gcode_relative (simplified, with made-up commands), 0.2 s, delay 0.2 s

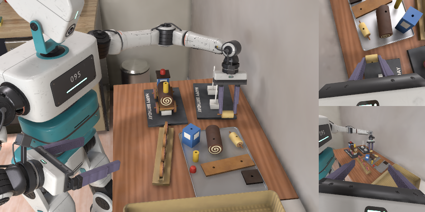R 400 -222 319, 21 91 -35, 98 -21 4, 128. L 538 433 60, 14 -25 -96, -88 -48 0, 47. Base. Camera 846 -671 929, -40 69 -60, 87 49 -2

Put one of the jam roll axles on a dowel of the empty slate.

T2 G91 G1 X-4.9 Y3.8 Z26.1 A3.7 B2.1 C-0.4 S45.9
